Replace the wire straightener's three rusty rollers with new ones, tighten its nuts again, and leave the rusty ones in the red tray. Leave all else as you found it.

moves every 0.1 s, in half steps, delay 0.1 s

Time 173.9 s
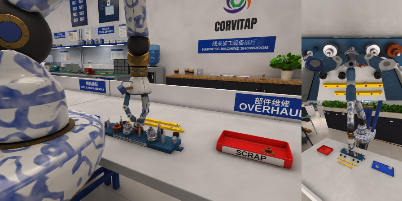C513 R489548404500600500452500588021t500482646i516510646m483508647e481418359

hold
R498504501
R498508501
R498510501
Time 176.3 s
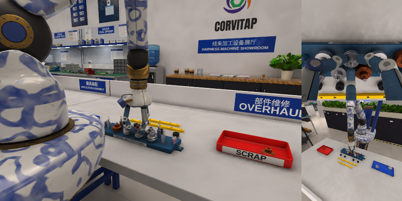C513 R489558404500600500452500588021t500482646i516510646m482508647e484423367

R500500500500498500500t500495501i504501501m498503500
R500500500500502500500t500494501i505502501m497504500
Ri505503501
R500498500500498500500
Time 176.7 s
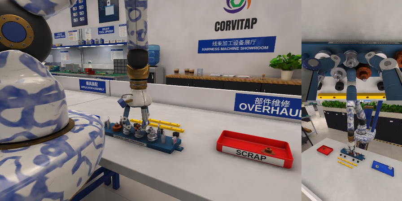C513 R489558404500600500451500587027t500478646i519510647m481511646e484423367

R500488500500498500500i501501500
R500472500
R500452500500494500500
R499440503498480501500t500501500
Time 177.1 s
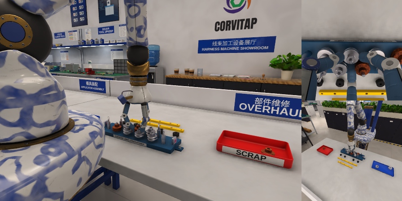C513 R489554404500600500450500587031t500476647i521512647m480512646e484422365

R497446514498450501500
R497460528500422500500
R498484542500410500500
R496508545500410500500
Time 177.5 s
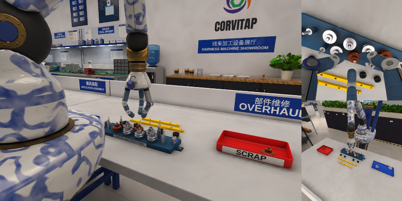C513 R488544408500600500418500558031t500477647i520512647m480512646e483418357

R497528535501416502500
R497534518500430500500
R500522507500458500500
hold
